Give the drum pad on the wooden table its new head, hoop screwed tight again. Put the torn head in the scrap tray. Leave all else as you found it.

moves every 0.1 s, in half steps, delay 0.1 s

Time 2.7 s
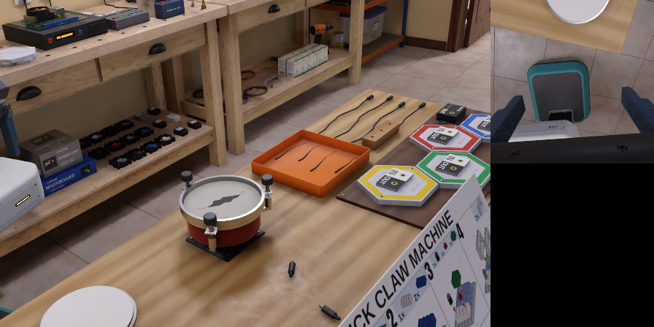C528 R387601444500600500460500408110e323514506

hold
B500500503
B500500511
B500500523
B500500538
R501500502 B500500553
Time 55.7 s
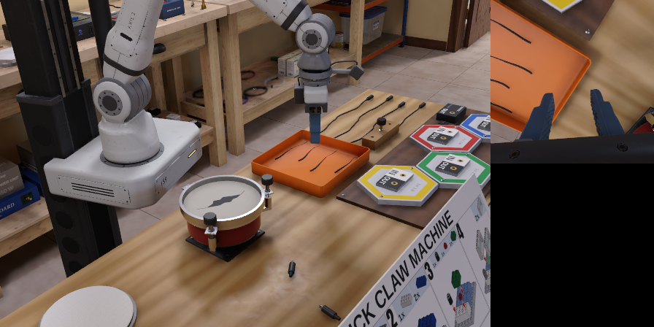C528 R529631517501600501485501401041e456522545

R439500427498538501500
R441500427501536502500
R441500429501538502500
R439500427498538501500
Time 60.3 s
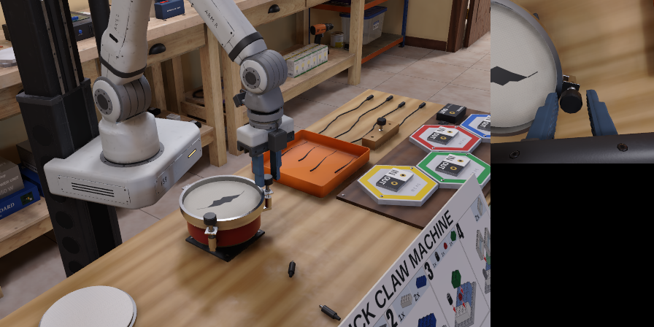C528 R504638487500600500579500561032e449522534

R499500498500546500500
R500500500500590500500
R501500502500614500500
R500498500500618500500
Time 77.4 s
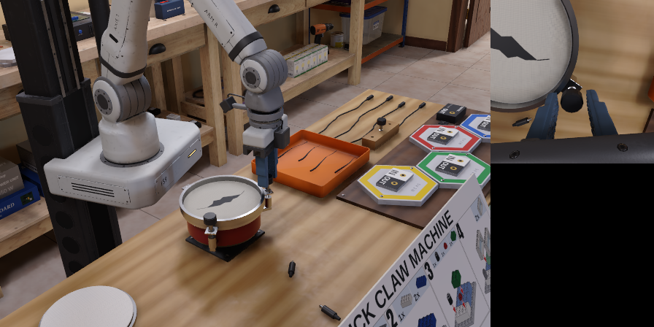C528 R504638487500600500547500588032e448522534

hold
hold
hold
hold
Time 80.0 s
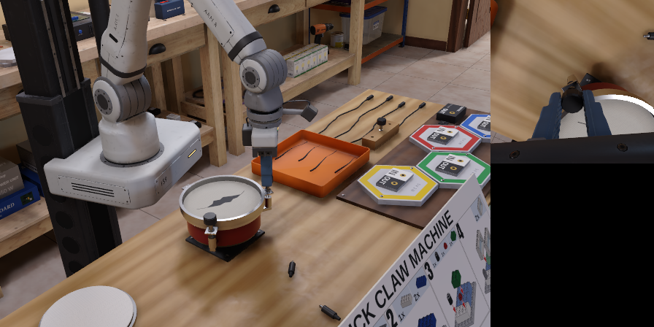C528 R504638487500600500512500401024e448522534

R500498500500382500500
R500498500500382500500
R500498500500382500500
R500498500500382500500
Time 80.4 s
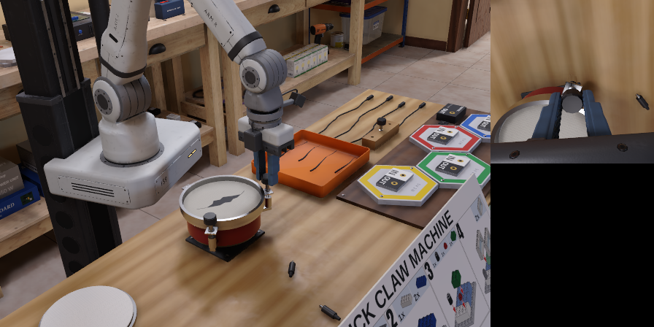C528 R504638487500600500582500443024e448521534

R500498500500382500500
R500498500500382500500
R500498500500382500500
R500498500500390500510
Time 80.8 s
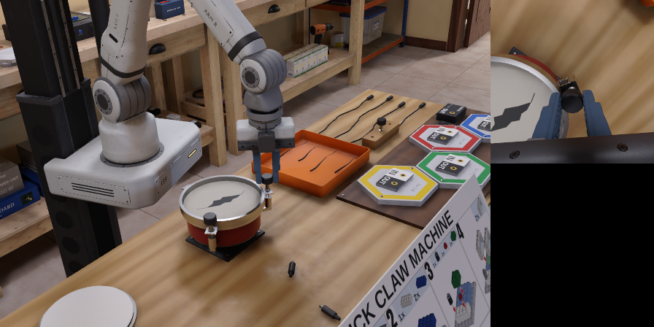C528 R504638487500600500597500522024e448521534

R500498500500428500508
hold
hold
R501500502501508502500
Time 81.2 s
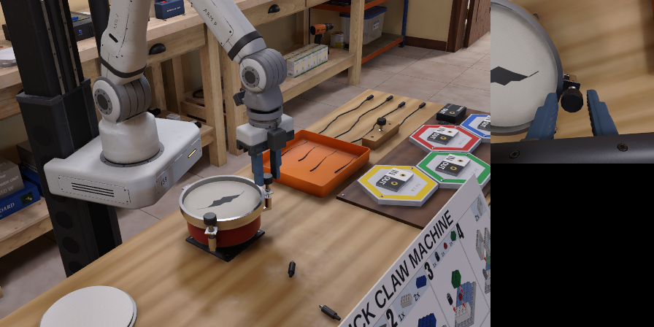C528 R504638487500600500580500560032e448521534

R501500502501546502500
R500500500500588500500
R499500498500612500500
R500500500500618500500
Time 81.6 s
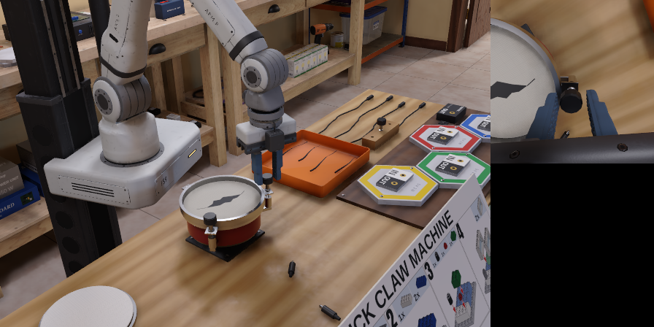C528 R504638487500600500597500524032e448522534

R500500500500618500500
R500500500500618500500
R498498501498618501500
R500500500498618501500
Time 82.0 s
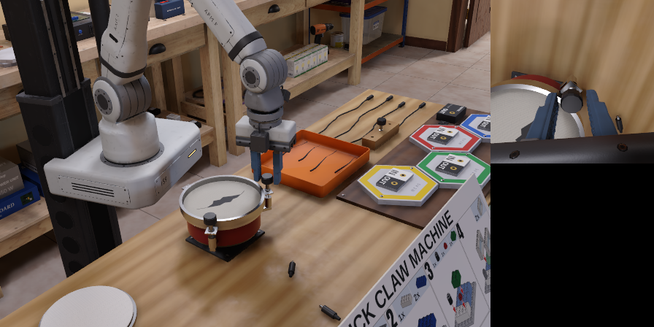C528 R504638487500600500583500444032e448522534

R500500500500618500500
R500500500500618500500
R500500500500618500500
R501498502500618500500
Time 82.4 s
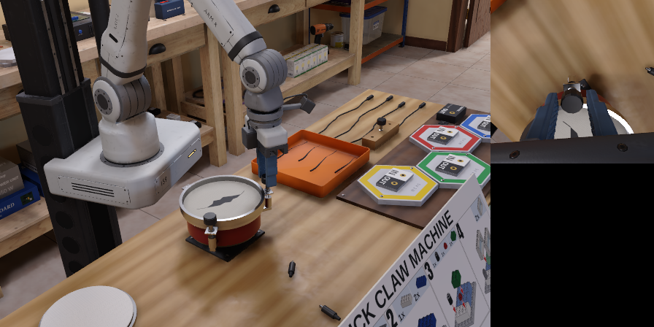C528 R504638487500600500514500401032e448522534

R500500500500618500500
R500500500500618500500
R500500500500618500500
R500498500500618500500
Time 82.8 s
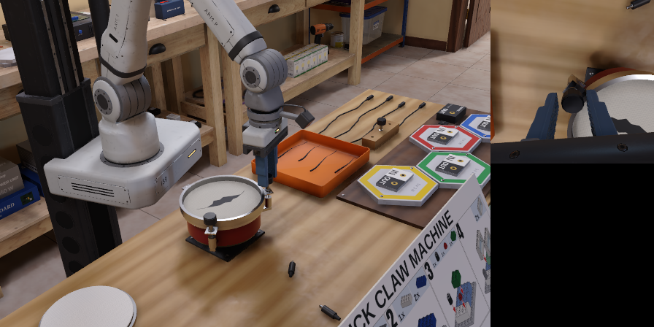C528 R504638487500600500436500424032e448522534

R500500500500616500500
R500500500500616500500
R498500501500618500500
R500498500500618500500
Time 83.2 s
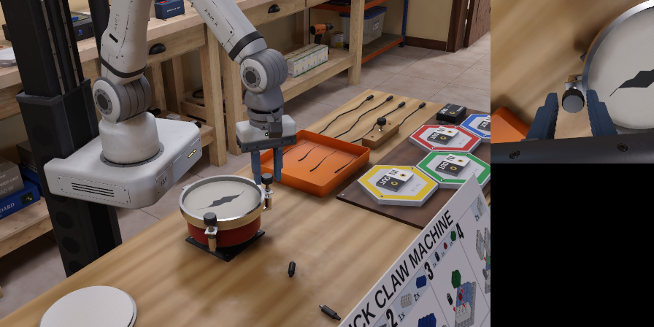C528 R504638487500600500400500496032e448522534

R500500500500618500500
R500500500500618500500
R500500500500618500500
R500498500500618500500
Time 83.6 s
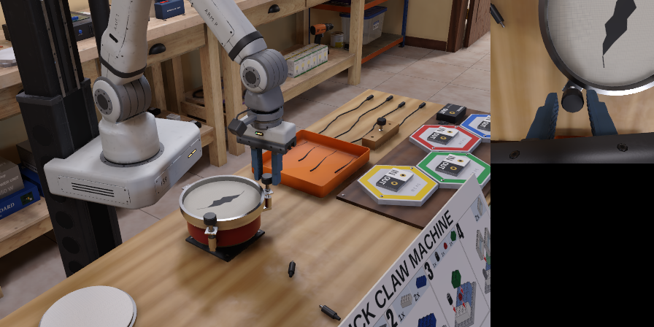C528 R504638487500600500430500572032e448522534

R500500500500618500500
R500500500498618501500
R500500500498618501500
R500500500500610500500
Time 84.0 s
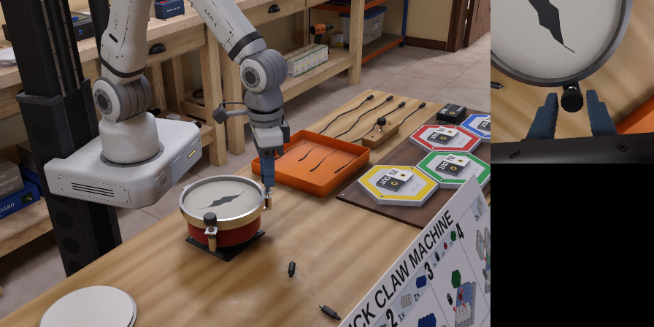C528 R504638487500600500506500600032e448522534

R498500501500572500500
hold
R500498500500504500500
R500500500500500500468
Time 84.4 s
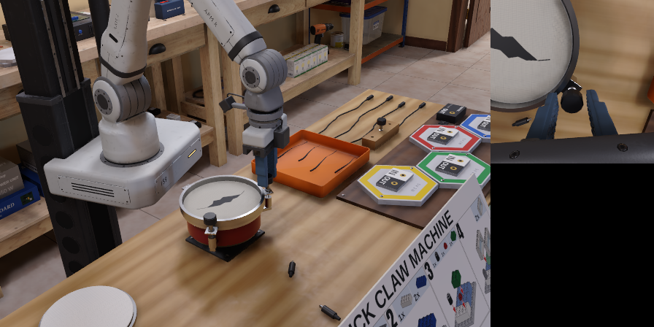C528 R504638487500600500547500588032e448521534

R500500500
hold
hold
hold
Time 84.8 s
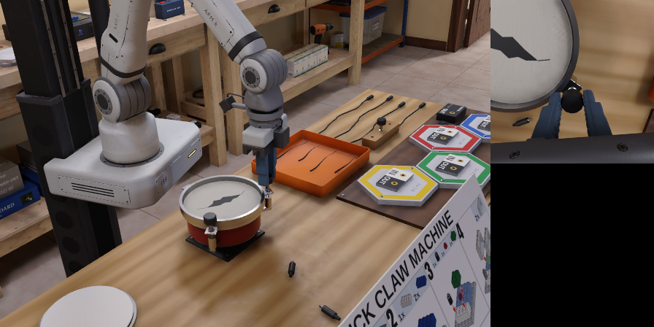C528 R504638487500600500547500588023e448522534

hold
R500498500500454500500
R500498500500410500500
R500500500500388500500
R500500500502386499500
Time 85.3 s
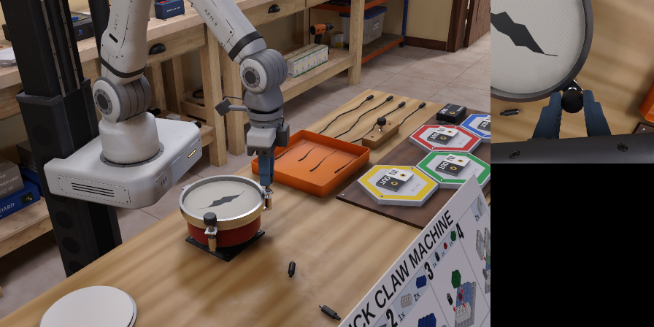C528 R504638487500600500509500600023e448521534

R500500500502386499500
R501500502500386500500
R500500500500386500500
R500500500502386499500
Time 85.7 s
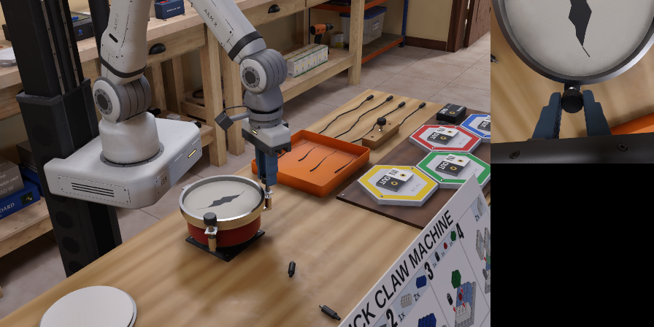C528 R504638487500600500434500575024e448521534

R500500500502386499500
R500500500500386500500
R500500500500386500500
R500500500500386500500
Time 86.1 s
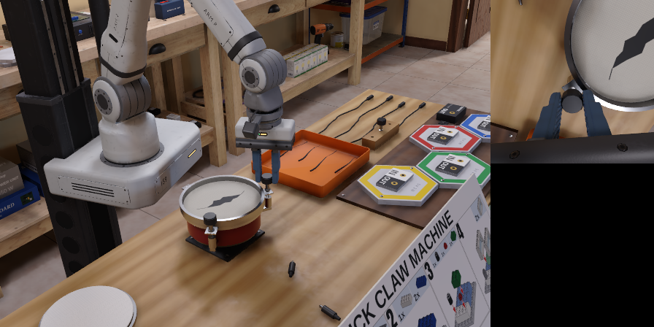C528 R504638487500600500400500504024e448521534

R500500500500386500500
R500500500500384500500
R500500500500384500500
R500500500500386500500
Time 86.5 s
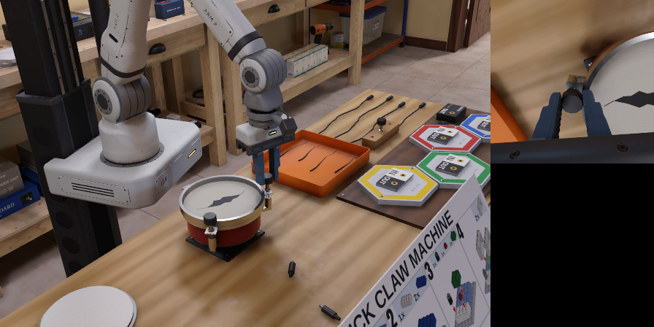C528 R504638487500600500428500430024e448521534

R500500500500386500500
R500500500500386500500
R500500500500386500500
R500500500500386500500
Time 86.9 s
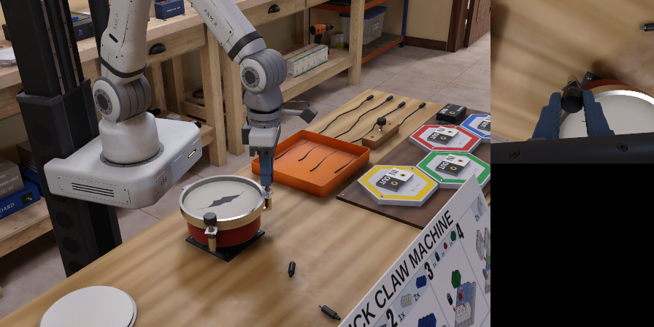C528 R504638487500600500501500400024e448521534

R500500500500386500500
R500500500500386500500
R500500500500386500500
R500500500500386500500
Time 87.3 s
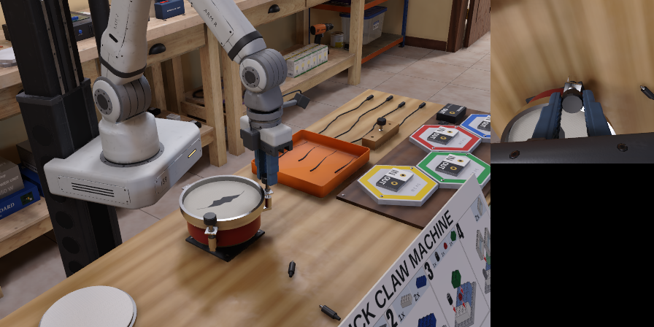C528 R504638487500600500573500431024e448521534

R500500500500386500500
R500500500500386500500
R500500500500386500500
R500500500500394500500
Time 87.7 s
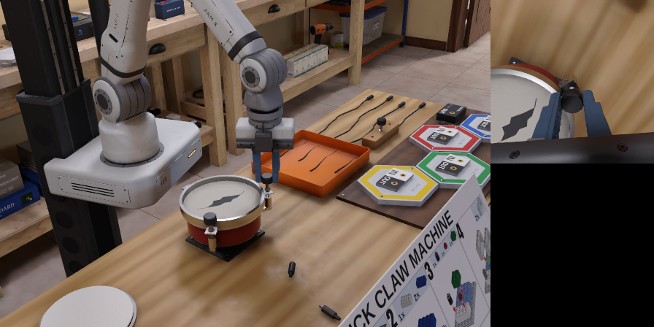C528 R504638487500600500600500505024e448521534

R500496500500430500500
R500492500
R500492500
hold
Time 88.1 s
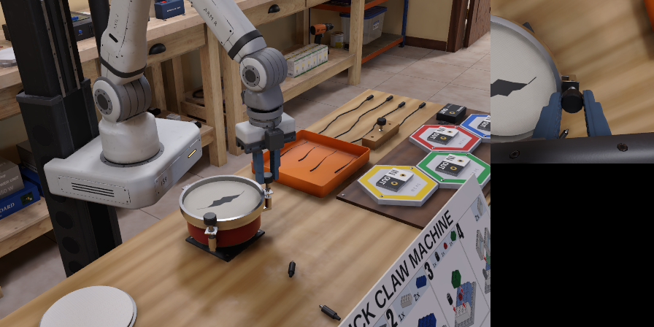C528 R504637487500600500589500545024e448521535

hold
hold
R500478500
R503454503
R515430519500506500500
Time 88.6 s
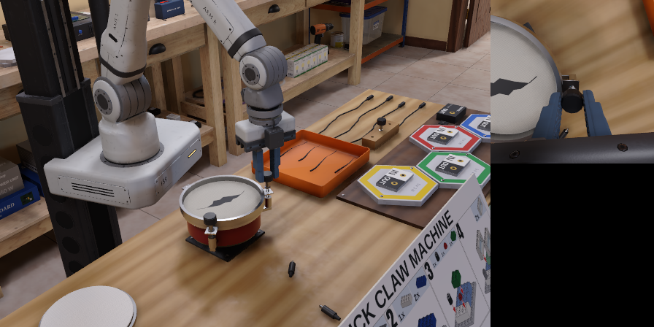C528 R504634487500600500590500544024e446520536

R531426537500512500500
R552446561500516500500
R567476579500516500500
R576496589502514499500
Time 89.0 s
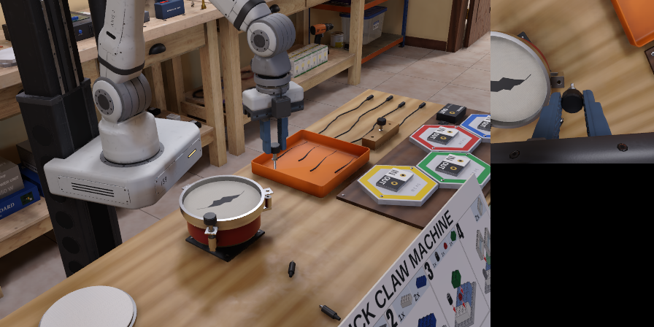C528 R512621496500600499593500537024e445519543

R576500591502514499500
R575500592502514499500
R576502591500516500500
R576502591500516500500
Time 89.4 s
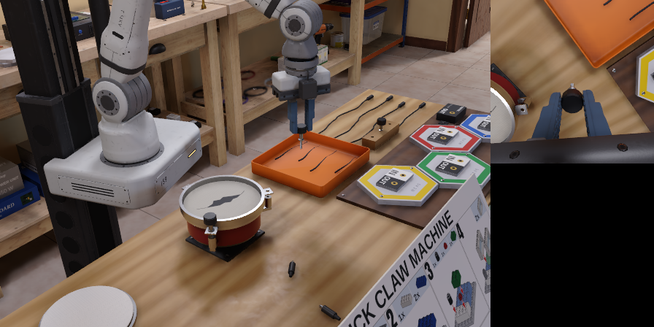C528 R527621515500600500596500527024e452520547

R576500589502514499500
R576500589502514499500
R576500589501516498500
R576502591500516500500
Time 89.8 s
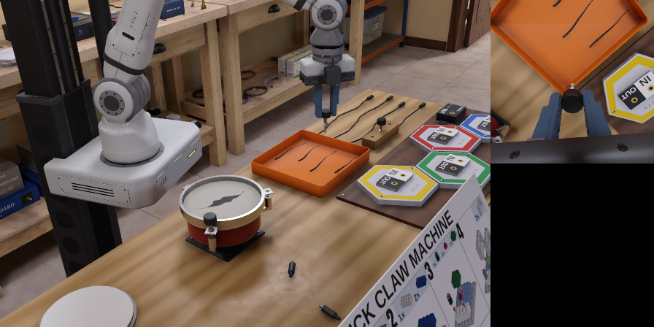C528 R543621533499600500599501516024e462524551

R575500592500514500500
R576500591500514500500
R576500589501514498500
R576500589501514498500
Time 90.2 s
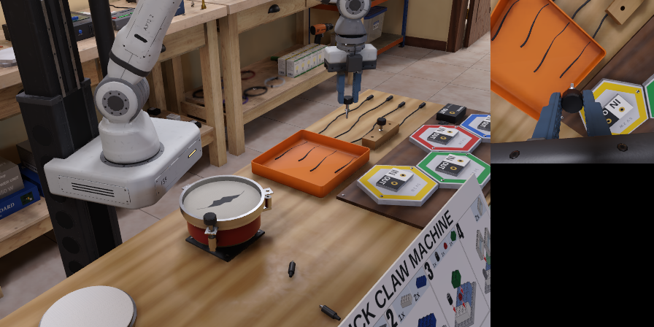C528 R559621552499600500600501506024e474531558

R576500589502516499500
R575500592500516500500
R575502592500514500500
R575504592499514498500
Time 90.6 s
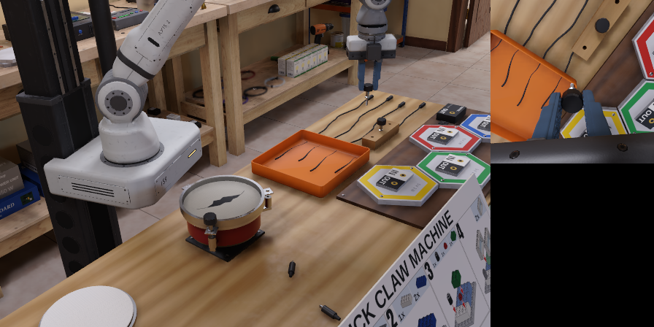C528 R575621571499600500600501495024e487541566

R575512587501516498500
R567538577501516498500
R555566564500516500500
R540580547500514500500
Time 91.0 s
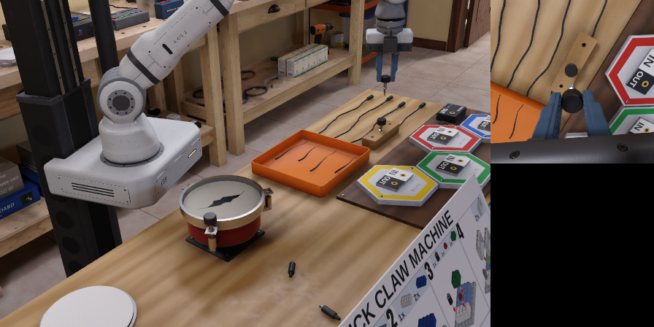C528 R589627588500600500599500484024e500557574

R527572532502510499500
R512542515501506498500
R503514505
hold
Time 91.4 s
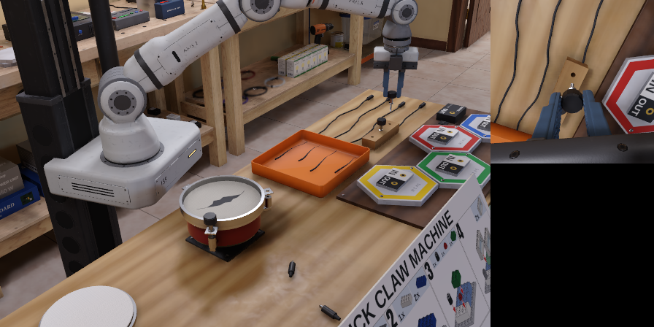C528 R594639594500600500597500477024e504564576

hold
R500514500
R500528500
R500538500
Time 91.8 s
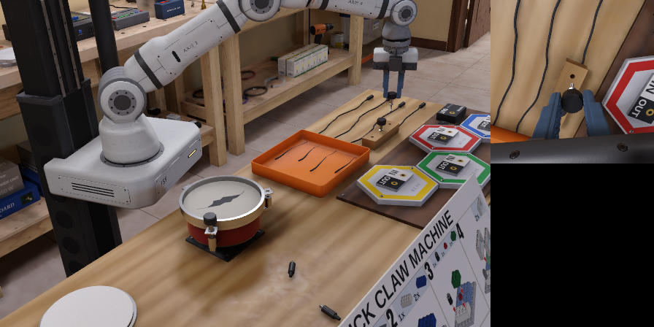C528 R594640594500600500597500477024e504565576

R500536500
R498534499
R498530499
R500518500
